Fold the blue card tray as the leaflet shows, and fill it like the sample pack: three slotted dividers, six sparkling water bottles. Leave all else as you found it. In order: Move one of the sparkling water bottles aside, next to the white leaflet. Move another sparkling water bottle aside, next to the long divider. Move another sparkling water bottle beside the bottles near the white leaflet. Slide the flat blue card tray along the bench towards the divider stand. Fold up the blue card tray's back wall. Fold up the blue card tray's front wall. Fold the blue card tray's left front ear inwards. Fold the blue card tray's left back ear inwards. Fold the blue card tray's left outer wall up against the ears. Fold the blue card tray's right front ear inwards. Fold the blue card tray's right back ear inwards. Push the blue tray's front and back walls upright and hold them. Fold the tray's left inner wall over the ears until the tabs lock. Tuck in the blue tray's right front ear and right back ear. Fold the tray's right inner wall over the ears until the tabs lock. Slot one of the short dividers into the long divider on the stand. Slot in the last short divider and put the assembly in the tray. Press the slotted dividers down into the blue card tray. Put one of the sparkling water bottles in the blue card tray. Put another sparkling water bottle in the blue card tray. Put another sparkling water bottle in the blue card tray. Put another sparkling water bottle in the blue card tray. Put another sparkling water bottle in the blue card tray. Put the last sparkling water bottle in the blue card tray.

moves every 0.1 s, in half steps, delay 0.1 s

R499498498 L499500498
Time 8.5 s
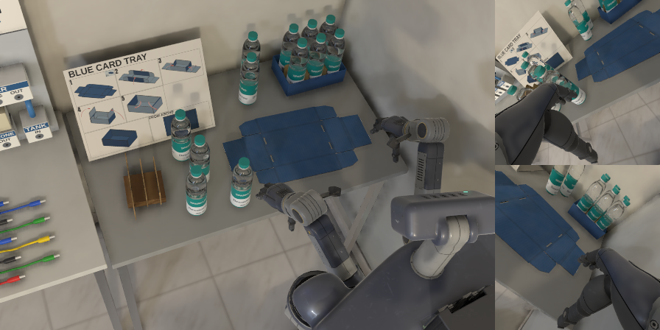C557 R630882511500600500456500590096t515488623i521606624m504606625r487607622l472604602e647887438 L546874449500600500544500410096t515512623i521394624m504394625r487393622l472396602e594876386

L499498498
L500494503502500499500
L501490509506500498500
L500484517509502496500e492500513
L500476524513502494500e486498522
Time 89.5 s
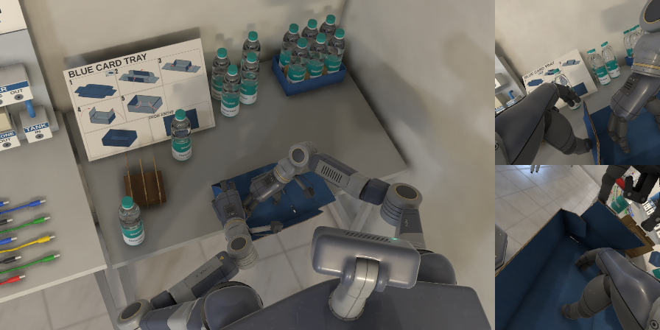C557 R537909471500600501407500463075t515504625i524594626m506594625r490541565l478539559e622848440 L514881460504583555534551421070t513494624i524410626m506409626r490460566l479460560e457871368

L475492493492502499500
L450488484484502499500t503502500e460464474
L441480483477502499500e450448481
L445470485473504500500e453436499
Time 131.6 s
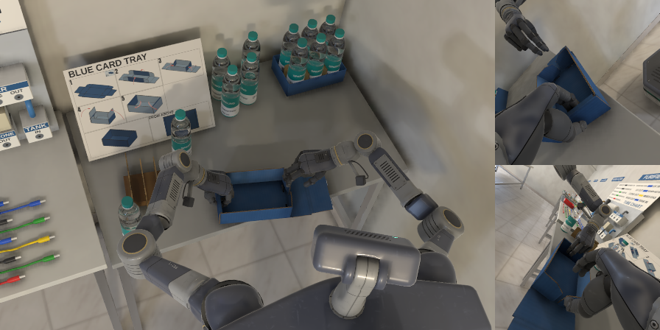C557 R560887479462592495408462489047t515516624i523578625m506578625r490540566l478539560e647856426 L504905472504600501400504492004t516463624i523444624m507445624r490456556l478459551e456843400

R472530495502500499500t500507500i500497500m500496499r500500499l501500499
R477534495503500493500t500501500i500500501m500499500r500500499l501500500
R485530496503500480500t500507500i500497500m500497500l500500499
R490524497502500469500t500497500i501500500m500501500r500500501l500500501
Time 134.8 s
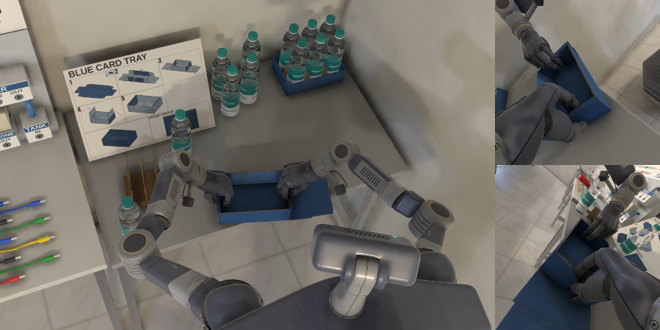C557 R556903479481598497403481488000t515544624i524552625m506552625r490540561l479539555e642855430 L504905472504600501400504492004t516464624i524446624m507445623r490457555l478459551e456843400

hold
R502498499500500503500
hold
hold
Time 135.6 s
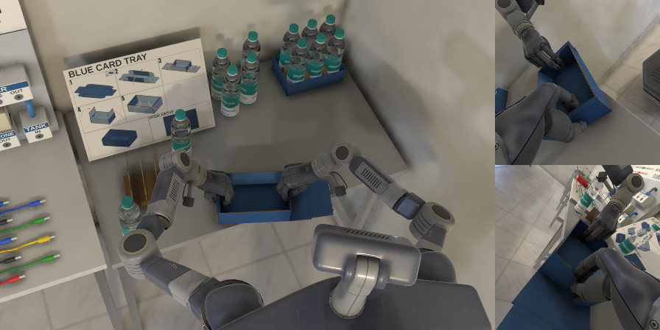C557 R556903478483599498402483490000t515544624i524552625m506552625r490541561l479540555e643855429 L504905472504600501400504492004t515464624i524446624m507445623r490457556l478459551e456843400

R495510489501504484500
R498516494501502494500 Lt504473488i497510495
R500520497
R500520497500500500500
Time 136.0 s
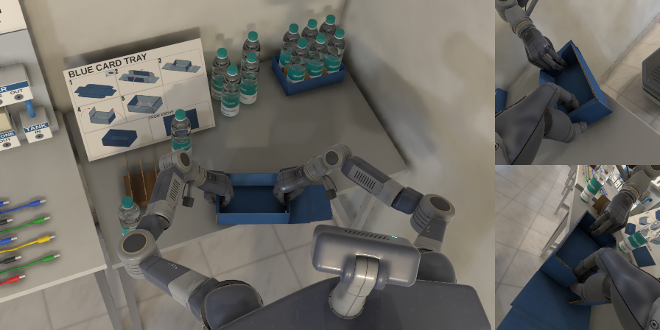C557 R555906476495600500400495493000t515544624i524552625m506552625r490541561l479540555e642851432 L504905472504600501400504493004t515465625i523447624m507445623r490456556l478459551e456843400

R500518497
R500516497
R502512499t501506498i499498499m500497498
Rt501509497i499496499m500495498r499501498l500500499
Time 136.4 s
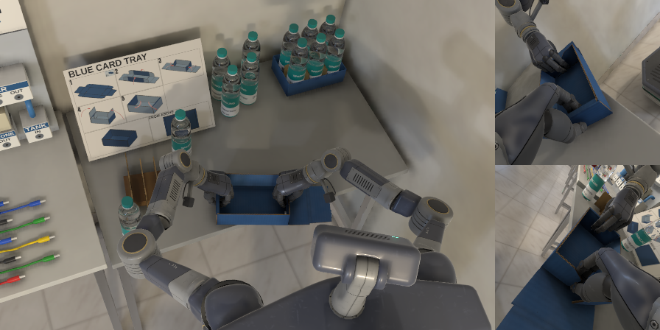C557 R555909476495600499400495493000t515544624i524552625m506552625r490541561l479540555e641852431 L504905472503600501400503493004t515466625i522447624m507446623r490456556l478459551e456843400

Rl500501498
Rr500501497 Lt505471488i499509496
R500510497r500501497l500501498
Rl500501498
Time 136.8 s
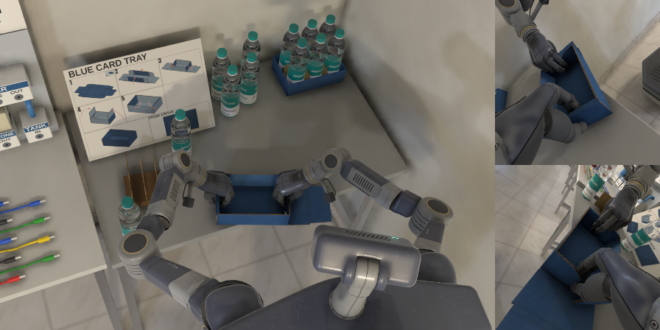C557 R555909476495600500400495493000t515545624i524552625m507552625r490541559l479541553e641853431 L504905472504600501400504493004t515466625i523447624m507446623r490456556l478459551e456843400

Rm499496498
R499508498t501503499i499500499m499499499r500500501l501499501
R496504498t500494500i500506500m500505500r500497503l501498505
R493502497t500488501i501511501m500509500r500499506l501498507
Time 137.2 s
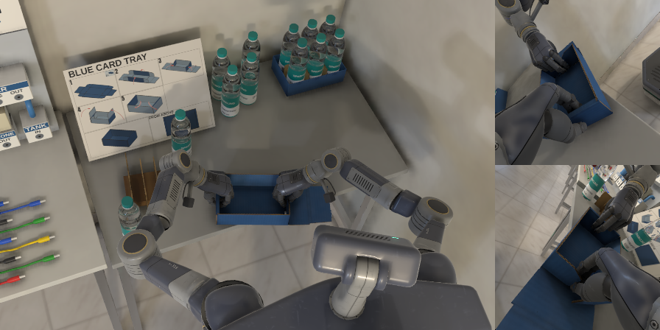C557 R555909476496600500400496493000t515544624i523551625m506553625r490542558l479541552e641852432 L504905472504600501400504493004t515466625i523447624m507446623r490456556l478459551e456843400

R492498499t500493501i500504501m500503500r500499505
R494492499t500486500i500508500m500509500l500499504
R497484500t501478500i500513500m500514500r500500502
R496464498t501477499r500500502
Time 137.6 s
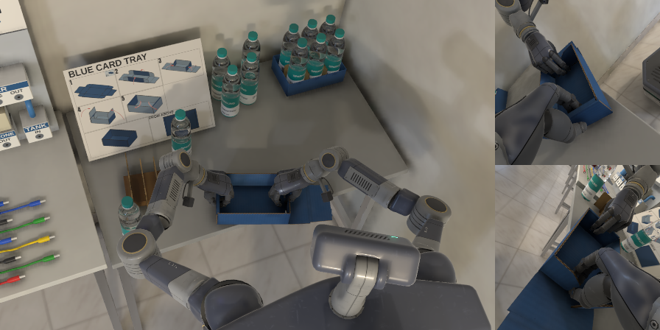C557 R553908476496600499400496493014t514532624i524561625m506562625r490540563l479539559e640852432 L504905472504600501400504493004t515465625i524447624m507446623r490456556l478459551e456843400

R498444497t501482499i500508500r500500502e506468513
R502432499
R503430498500504500500t500498500i500505500m500504500r500500501 Lt505473488
R505442494502516503500t500496501i500512500m500512500
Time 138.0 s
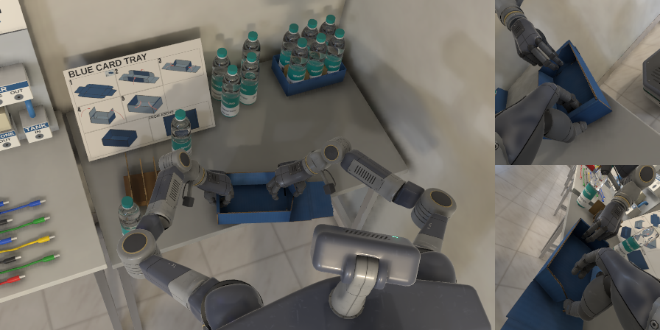C557 R553896476496600500400496493046t515511623i524572625m506573625r490540566l479539560e642846434 L504905472504600501400504492004t516465624i524446624m507445623r490457556l478459551e456843400

R510458490505526507500i500512500m500512500
R514478488506532508500
R512492486506536508500e542502473
R510498486504536509500e538502473
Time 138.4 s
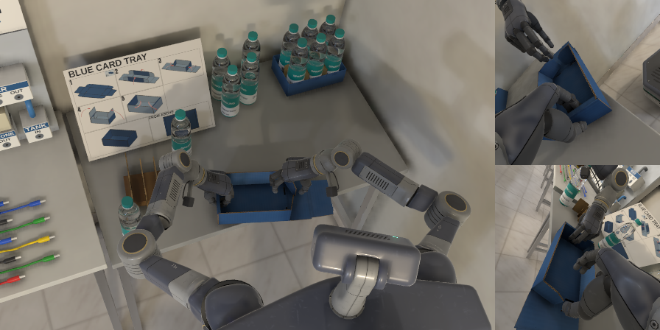C557 R555888474491600505401491514062t515508624i524585625m506585625r490540566l479539560e650844431 L504905472504600501400504492004t516464624i524446624m507445623r490457555l478459551e456843400

R511500488504534509500
R511502488506534508500
R511500485506536508500
R511500485506536508500
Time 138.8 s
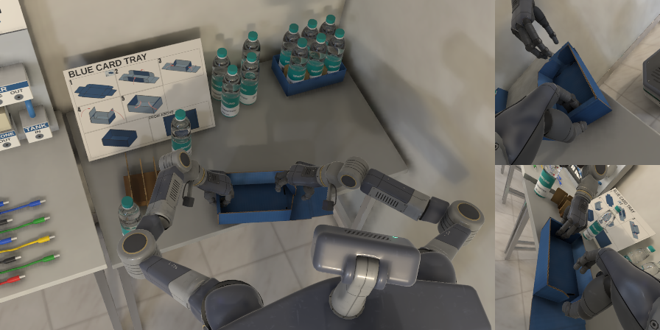C557 R557888472487598512410483539062t515508624i524585625m506585625r490540566l479539560e658845425 L504905472504600501400504492004t516464624i524446624m507445623r490457555l478459551e456843400

R510500486506536508500
R510500486506534508500
R511500488507534510500
R511502488506536508500
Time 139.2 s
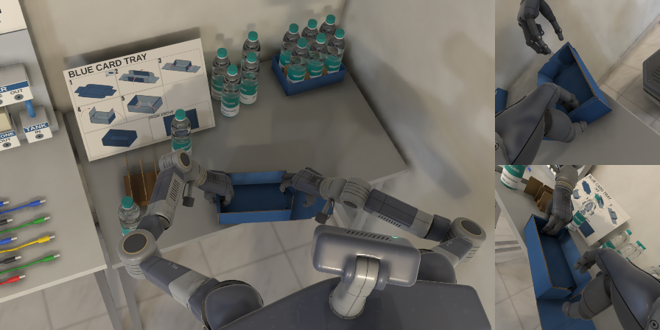C557 R559888469484597520425475561062t515508624i524585625m506585625r490540566l479539560e660854417 L504905472504600501400504492004t516464624i524446624m507445623r490457555l478459551e456843400

R511500488506536508500
R511500488506536508500
R512502486507536507500
R514504485509536506500
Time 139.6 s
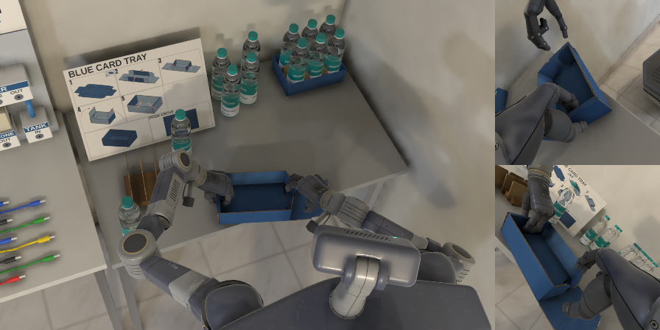C557 R562889467484595528447467578062t515508624i524585625m506585625r490540566l479539560e656869406 L504905472504600501400504492004t516464624i524446624m507445623r490457555l478459551e456843400

R517504486509534506500
R518508485511534505500e470540450
R523510484512534504500
R526512482514534502500
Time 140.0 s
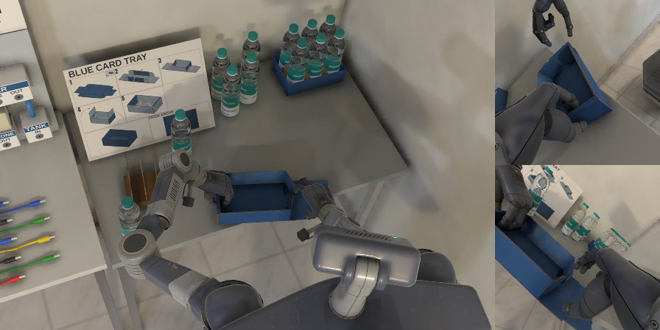C557 R566890464488591539471459587062t515508624i524585625m506585625r490540566l479539560e649880394 L504905472504600501400504492004t516464624i524446624m507445623r490457555l478459551e456843400

R528514480514534500500
R528514480516534498500
R528516480517534500500
R528516480516534501500
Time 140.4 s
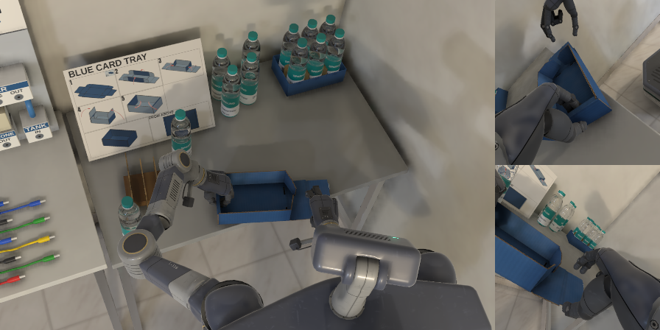C557 R572893461499586551494449586062t515508624i524585625m506585625r490540566l479539560e645885384 L504905472504600501400504492004t516464624i524446624m507445623r490457555l478459551e456843400

R528514480514532500500
R525512483513528501500
R520510486510524500500
R511506492506514498500
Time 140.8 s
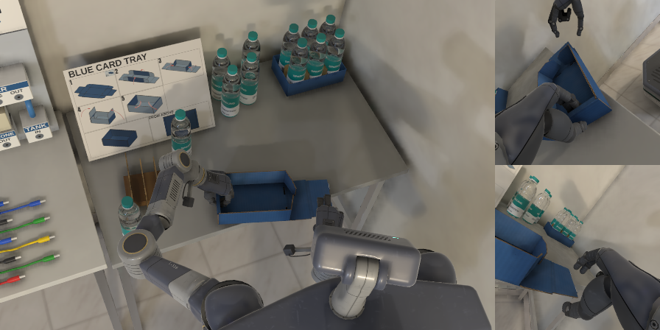C557 R578896457511580559514440579062t515508624i524585625m506585625r490540566l479539560e643887382 L504905472504600501400504492004t516464624i524446624m507445623r490457555l478459551e456843401

R502502496502504499500
hold
R502500499
Rt500502500i500499500m500499500 Lt503480493i498508497m499508496
R501498504497498500500 L502500499498500501500t501493498i499503499m499503499
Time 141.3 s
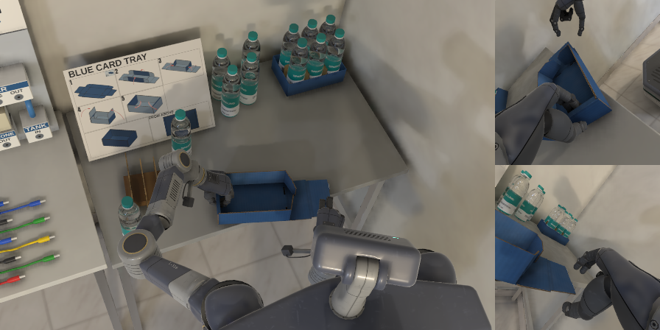C557 R579896457513579560517439577062t515508624i524585625m506585625r490540566l479539560e642887382 L504905472504600501400504492004t516464624i524446624m507445623r490457555l478459551e456843401

R497498510494498502500t500501500 L503500498500500503500t500501500i500499500m500499500
R495498513490496502500 L503500498500500503500t500502500i500498500m500498500
R494496519488494501500 L503500498500500503500t500502500i500497500m501497500
R493496522487494502500 L504500499t500503500i500496500m500496500
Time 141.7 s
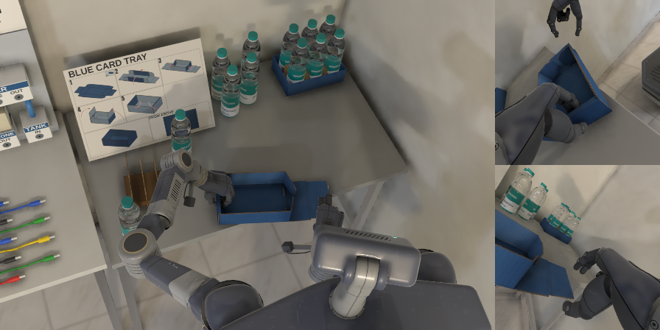C557 R579897458512581557517442579060t515509624i524584625m506584625r490540566l479539560e640888381 L504905472503600501400503492007t516467625i524445624m507444624r490457556l478459551e456842401

R493496522485494503500 L504500499500502503500t500512499i501487501m500487501r500500503l500500503
R492494523485492503500 L504500499t500520499i500479501m500479501r500501504l500501503
R492494523487492502500 L503500498500500503500t500516500m500483501r500502507l501502506
R493492522490494502500e446512486 L503500498500500503500t499508500
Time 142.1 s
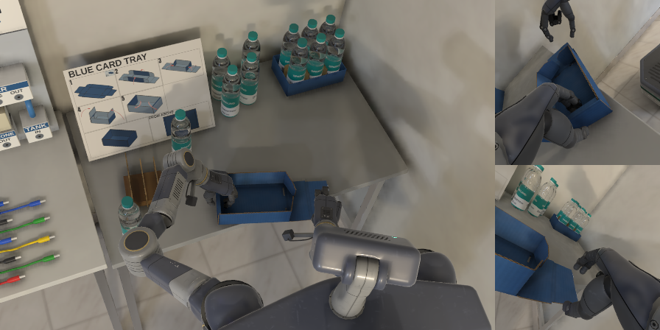C557 R576896464508588547513453587060t515509624i524584625m506584625r490540566l479539560e631892377 L505906472501600500400501493033t516478624i524431625m507430625r490457558l478459553e457842402

R494494519492496503500e456508497 L502502496500500503500m499497500r500500505l500500503
R497502517490494502500e473504507 L503504498500500503500i500499500r500500506l500500502
R500506517487494502500 L502504499500500503500i500499500
R496502522487494502500 L503506498500502503500r500501506
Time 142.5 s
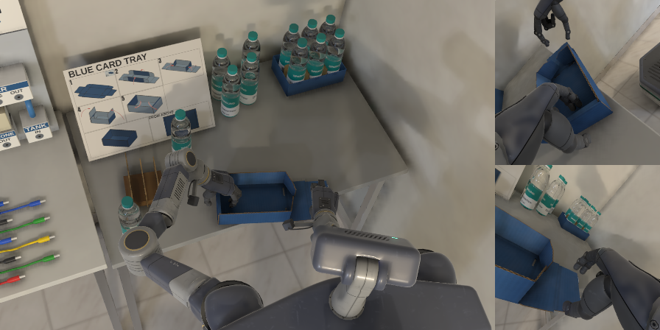C557 R574896468504592539509461592060t515509624i524584625m506584625r490540566l479539560e622894375 L505905472499600500400499493050t515486624i524421625m506421625r490459562l478460558e457841402

R495502523484496502500 L503508498498502504500r500500506l501500501
R492502523484496502500 L503508498498500504500r500500507
R488506521485494503500 L503508498498500504500r500500507
R485510520485494503500 L503508498498500504500
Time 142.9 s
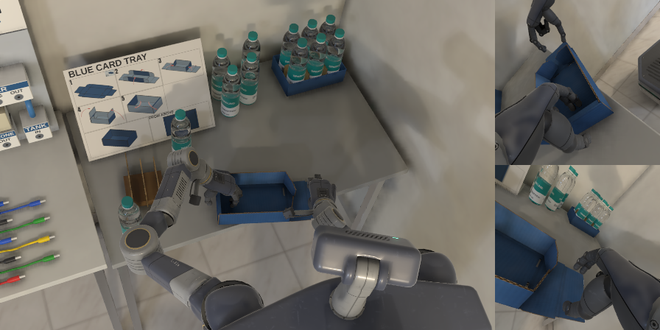C557 R573897473502596528505472596060t515509624i524584625m506584625r490540566l479539560e628890391 L506905472497600501400497494051t515486624i524421625m506421625r490460566l479461559e457841402

R483512517486496500500 L503500498500500503500r500500499
R483514514486498500500 L503500498501502504500i500499500m500499500
R486514512488498501500 L503506498500502507500r500500498
R490512510491498501500 L503510498499500508500r500500498
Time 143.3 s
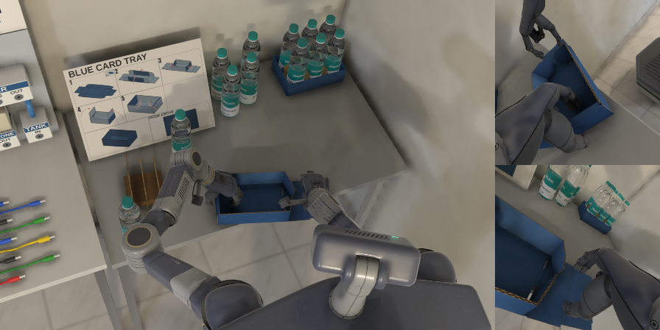C557 R569900477501599516502484599060t515509624i524584625m506584625r490540566l479539560e628886401 L506907472494600500400494494051t515486624i524420625m506421625r490460569l479461559e458840403

R492510506493498500500 L503512498499500508500r500500498
R490506502496498501500 L503512498501500509500r500500498
R481502501e496490522
R471500501 Lm500499501e502498503
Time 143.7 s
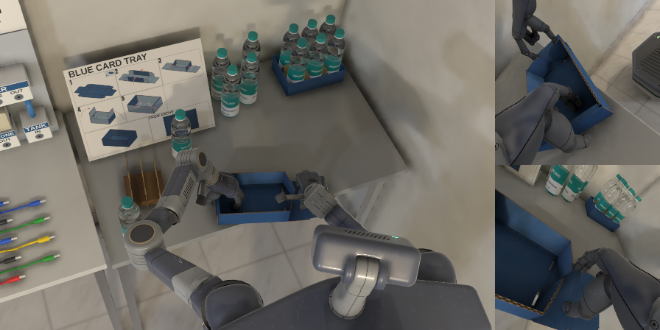C557 R566902478500599511501489599060t515509624i524584625m506584625r490540566l479539560e627884405 L507908472488599499401488494051t515486624i524421625m506420625r490460567l479461559e459840405

R464502498 Li500498501
R460500496 Li500497501
R459500497 L498510497500500503500m500498501
R459500497
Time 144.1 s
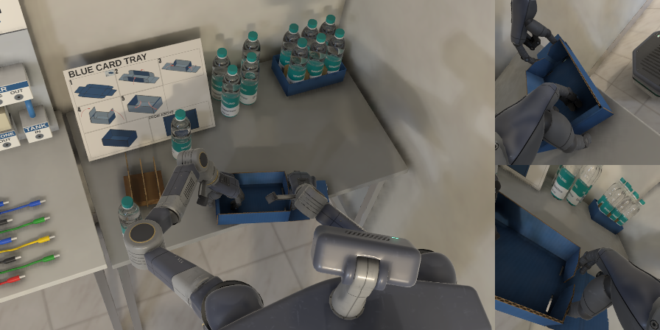C557 R559903478500599510501490599060t515509624i524584625m506584625r490540566l479539560e623882410 L507908472488599500401488494050t515486624i524422625m506421625r490460566l479461559e459839405

R459500497i500501500 Li500496501
R459498497
R463498497 Li500495501
R470500496t502499501 Li500495500m500498500
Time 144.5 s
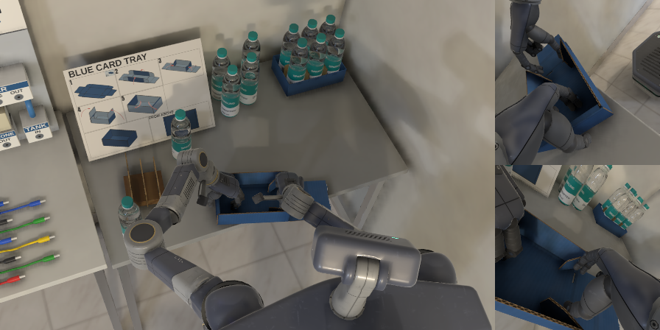C557 R550903477500599510501490599060t514510624i524584625m506584625r490540566l479539560e618880415 L507908472488599499401488494051t515486624i524422626m506420625r490460566l479461559e459839405

R484500499 Li500495500
R503498500 Li500495500m501498500
R520496501 Li500495500
R537496501i500499500m500499500e525504490
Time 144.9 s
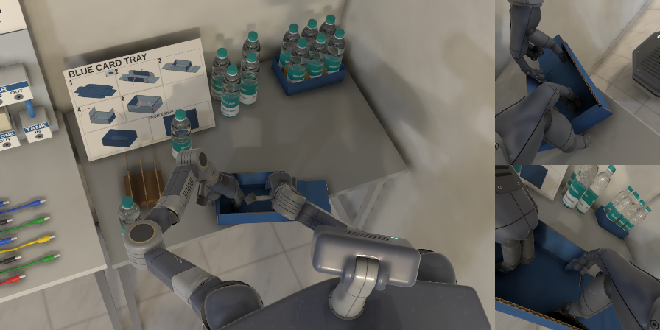C557 R546902477500599510501490599060t516509625i524584625m506584625r490540566l479539560e615879416 L507908472488599499401488494051t515486624i524421625m506420625r490460566l479461559e459839405

R557492501t499504500i500497500m500497500r500500499l500500498e536508482 Li500495501m500498501
R570490499502500499500t499506500i500497500r500500498
R575490489509502499500t499503499i500499500m500499500 Li500494501
R571488479518506497500t500498499i500502500m500502500r500500501l500500501
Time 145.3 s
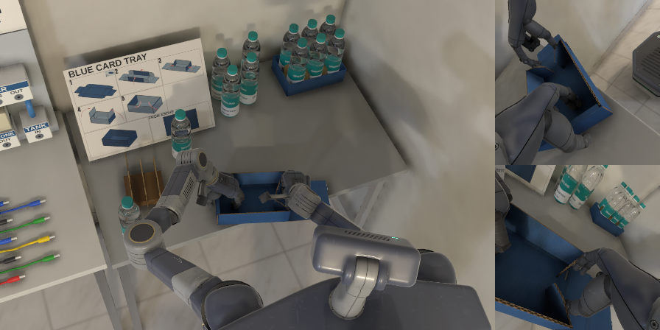C557 R557901477500599511501489599055t515512625i524582625m506582625r490540565l478539558e623882411 L507908472488599499401488494052t515486624i524421625m506419625r490460566l479461559e459839405

R559490468525508497500t500494500i500504500m500504500
R542492463529508496500t500495500e507536402 Lm500499501
R526492467527508496500
R520498473519506496500e484522416
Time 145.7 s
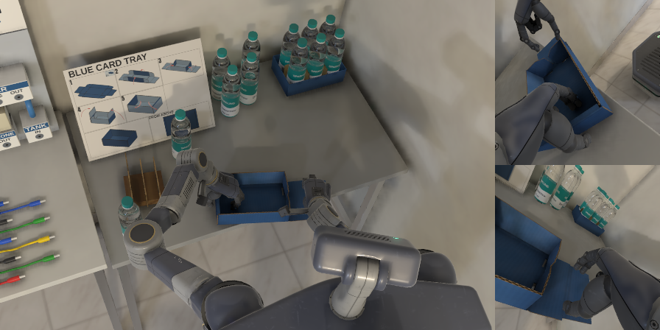C557 R571899472502596529506471596061t515509625i524585626m506585625r490540566l478539559e628890392 L506908472488599499401488494052t515486624i524420626m506419625r490460566l479461559e459839405

R520500476518506497500e477516411 Li501493500
R513492481519506499500
R511488485516504498500e509500467
R515496482513504498500e531496485
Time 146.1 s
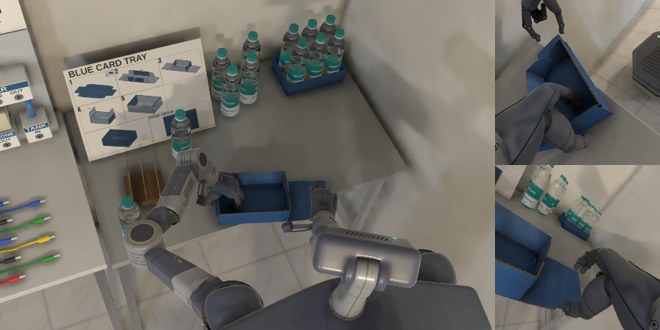C557 R574897467505590543510457590063t515508624i524586625m506586625r490540566l478539559e624893374 L506908472488599500401488494052t515486624i524420626m506419625r490460566l479461559e459839405

R515502480513504498500e546490499 Lm500499500
R512500479513504498500e554486514
R514498478516504498500e558482520
R518496473519504499500
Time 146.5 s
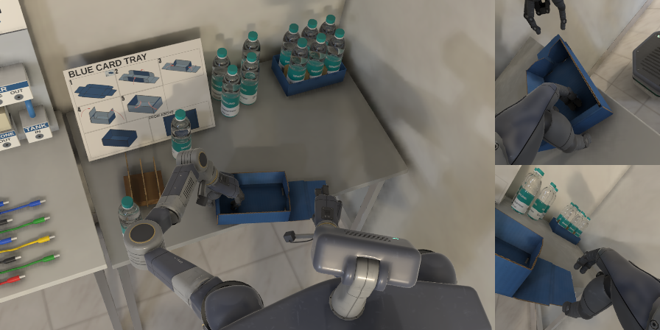C557 R577896464508585553512447584063t515508624i524586625m506586625r490540566l478539559e634891374 L507908472488599499401488494052t515486624i524419625m507419625r490460566l479461559e459839405

R515498480514504500500
R507500493 Li500494500
hold
hold
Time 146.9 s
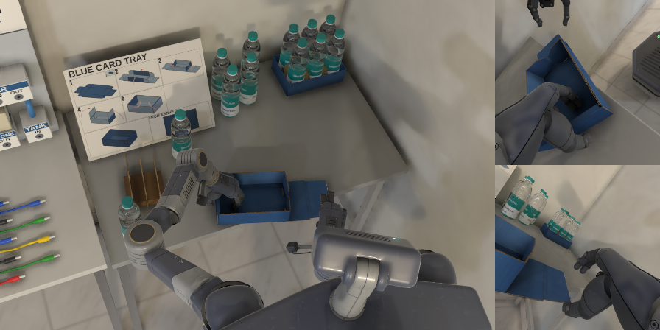C557 R580895460509579561513438578063t515508624i524586625m506586625r490540566l478539559e643888377 L507908472488599499401488494052t515486624i524419625m507419625r490460566l479461559e459839405

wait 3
Lm500499501
hold
hold
R504516502506500498500
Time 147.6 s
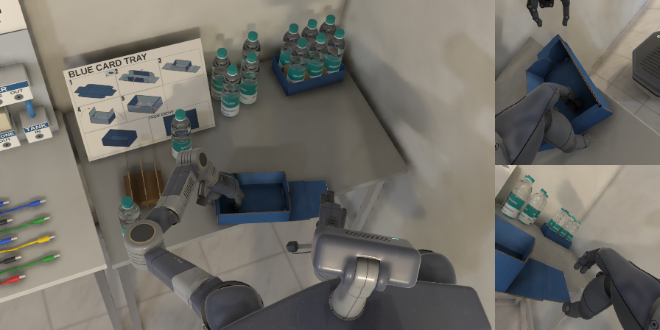C557 R580895461510579560513439578063t515508624i524586625m506586625r490540566l478539559e643888377 L507908472488599499401488494052t515486624i524419625m506419625r490460566l479461559e459839405

R507536503510500498500
R512554504515498497500
R513564508519498496500
R508550519515500497500 Li501495501
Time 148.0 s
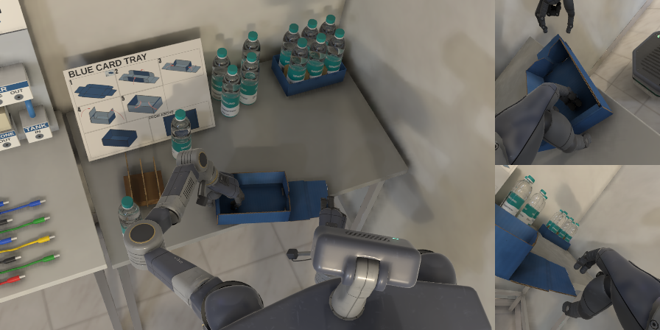C557 R582902462511574566512433573063t515508624i524586625m506586625r490540566l478539559e647885379 L507908472488599500401488494052t515486624i524419625m506419625r490460566l479461559e459839405

R505530531509500499500
R500512539e480510492
R499502540
R499488530 Lm499499501
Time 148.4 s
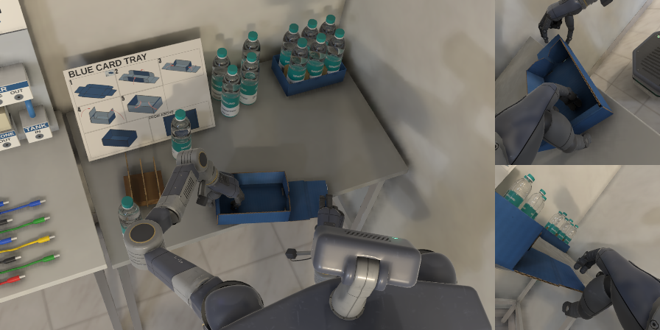C557 R583910469511568572511427568063t515508624i524586625m506586625r490540566l478539559e645886380 L507908472488599499401488494052t515486624i524420626m507420625r490460566l479461559e459839405

R499474520t500498500i500502500m500502500
R501462512498496504500
R499454506497492510500t500496500i500504500m500504500 Li500494500
R498450504497492510500
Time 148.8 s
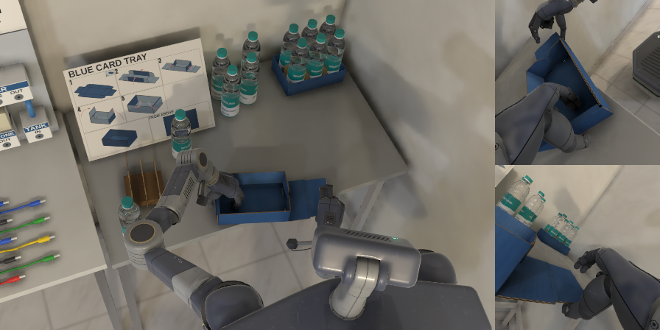C557 R582904474509570571511428569067t515505624i524587626m506587625r490540566l478539559e643887379 L507908472488599499401488494052t515486624i524420626m506420626r490460566l479461559e459839405

R493450505497492510500t500498500
R486450505497492510500e489506495
R480452502496492508500t501501500 Lm500498500
R473456504494490509500t501502500 Lm501498500
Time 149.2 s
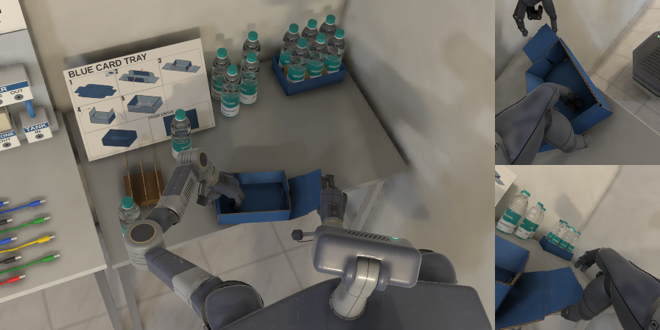C557 R580893475499572569512431572073t514501624i524590626m506590625r490540566l478539559e644887379 L507908472488599500401488494052t515486624i523419625m506420626r490460566l479461559e459839405

R467462506493488510500t501497500i500505500m500505500
R465466505491488509500t501495500i500506500m500506500
R461468508489486508500 Li501496500
R458474510489486508500
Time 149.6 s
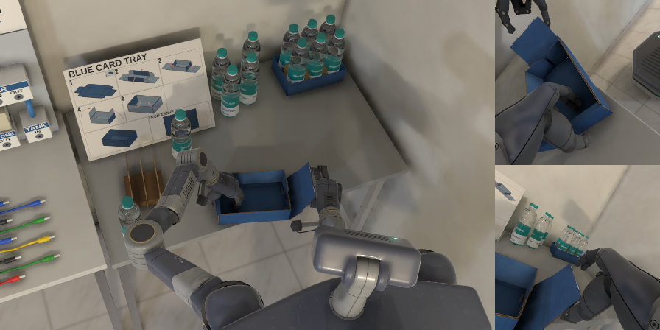C557 R572885476488576564509437577083t514497624i524595626m506595625r490540566l478539559e637890379 L507908472488599499401488494052t515486624i523419625m506419625r490460566l479461559e459839405

R458480510490486510500t502500501 Lm500499500
R458486513486490512500t502501501 Li501496501
R460494513484494516500t502502501
R473512510483500517500t502503501 Li501497501
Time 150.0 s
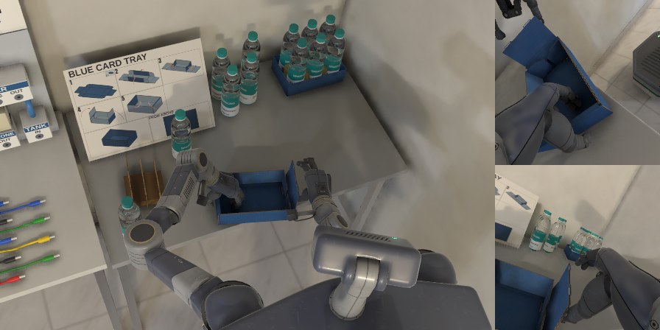C557 R562881478476581554506446584086t514495624i524596626m506596625r490540566l478539559e631890386 L507908472488599500401488494052t515486624i524419625m506419625r490460566l479461559e459839405

R490528507482502515500 Lm500501500
R501540504483500510500t502502500
R504544502488498504500
R501542502490496497500
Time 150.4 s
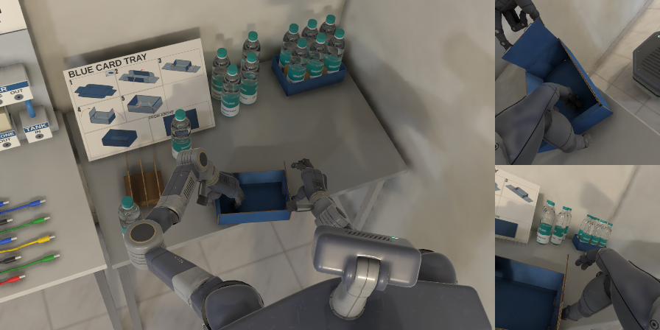C557 R560887479469585543511458590081t513499625i524596626m506596625r490540566l478539559e630889391 L507908472488599499401488494052t515486624i524420626m506419625r490460566l479461559e459839405

R498546504490496493500t503499499
R495544506494498492500t500496499
Rt497493499
Rt495491500
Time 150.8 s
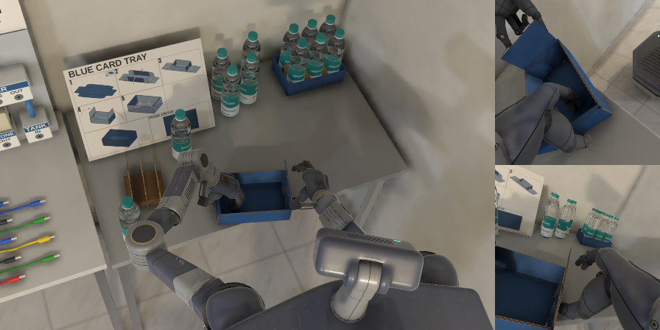C557 R561889478469588536506464593076t521504624i524596626m506596625r490540566l478539559e632888393 L507908472488599500401488494052t515486624i524419626m506420625r490460566l479461559e459839405

Rt493490500
Rt492488499
Rt491487498 Li501497500
R492536506t490486498
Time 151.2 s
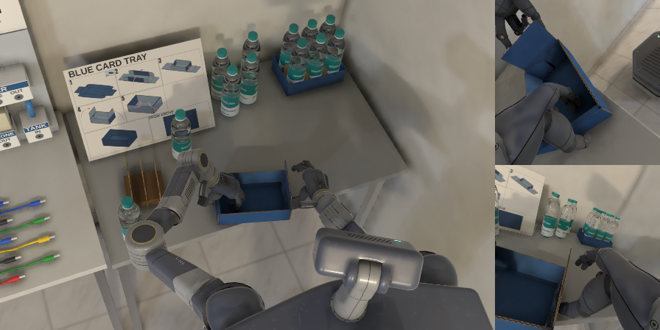C557 R561889479468588535506465593076t520504625i524596626m506596625r490540566l478539559e632888393 L507908472488599500401488494052t515486624i524419626m506420625r490460566l479461559e459839405

R495526506t490485497
R500516507505502494500t489484497
R506512508507500495500t489483496e506502491 L496512501i500498500
R511512505505500497500t489484495e508502487 Li500499500
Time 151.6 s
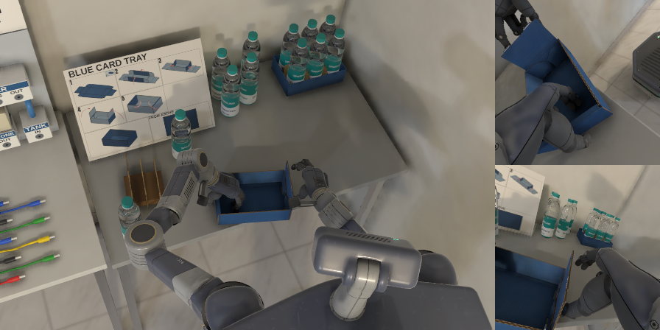C557 R561889480469588535506465593081t517499626i524596626m506596625r490540566l478539559e632888394 L507908472488599499401488494053t515486624i525418625m506420625r490460566l479461559e459839405

R508514504506500498500t494492496e499506478
R503520500503498498500t503504502i500499500m500498500 Li499500500
R492520499505490494500t507514504i500496500m500495500r500501498l501501498
R484514499507480490500t507517505i500494501m500494500r500500497 Li498500501
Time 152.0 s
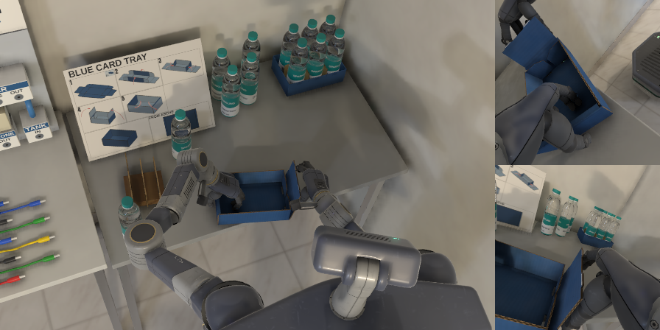C557 R562893480470588536504464593093t508487622i523596625m506595625r490540566l478539559e633889392 L507908472488599499401488494053t515486624i525418625m506420625r490460566l479461559e459839405

R480508497508474487500r500500497l501501497 Li498501501
R479500495507470485500t502504500i500498500m500499500r500500497 Lm500499501
R479498495506468484500t501503500i500498500r500500497l500500498
R478498493505468482500t500499499i502499500m500501500r500500497l500500498e536468543
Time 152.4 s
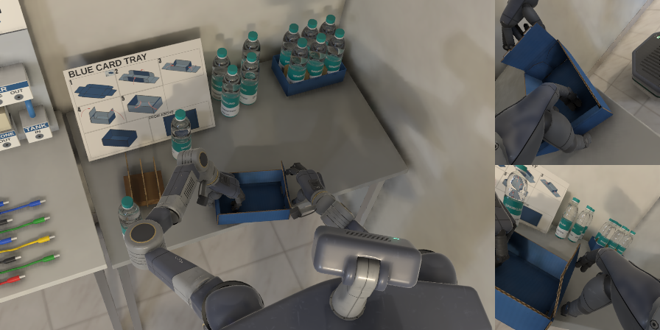C557 R559894480472589536484459590072t515503626i522592626m506590625r490540562l479540556e637887393 L507908472488599499401488495052t515486624i524420625m506420625r490460566l479461559e459839405

R478498493505468482500t500495498i502502500m500505500r500500502l500500503e537462549 Lm500499500
R477500492502468482500i503503500l500500503 Lm500498500
R480502492499468481500r500499503 Li500495500
R481504494497468482500t500503500i503497500m500495500r500500503l500499502 Lt500498500i500494501m500498501
